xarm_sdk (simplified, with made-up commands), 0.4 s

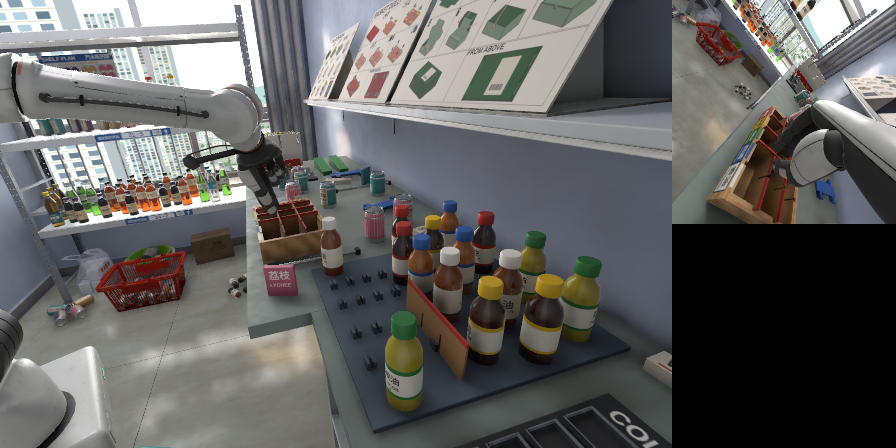R 631 54 957, 29 3 -96, 36 92 13, 12, tips 21 50 176, 33 83 178, 9 83 178, -14 58 88, -31 56 80. Base. Camera 291 -667 1219, 55 74 -39, 78 -63 -8
arm.set_servo_cartesian([630.6, 53.9, 957.0, 172.2, 14.8, 156.8])
arm.set_gripper_position(72)
arm.move_thumb(21.2, 50.2, 176.2)
arm.move_index(33.3, 83.0, 178.2)
arm.move_middle(9.1, 83.1, 177.9)
arm.move_ring(-14.3, 57.9, 88.5)
arm.move_little(-30.8, 55.9, 80.4)
base.move(0.0, 0.0, 0.0)

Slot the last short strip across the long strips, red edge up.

arm.set_servo_cartesian([619.4, -35.9, 987.5, 169.4, 13.5, 142.4])
arm.set_gripper_position(74)
arm.move_thumb(21.3, 50.1, 176.2)
arm.move_middle(9.2, 83.3, 178.0)
arm.move_ring(-14.2, 57.8, 92.9)
arm.move_little(-30.5, 56.0, 83.2)
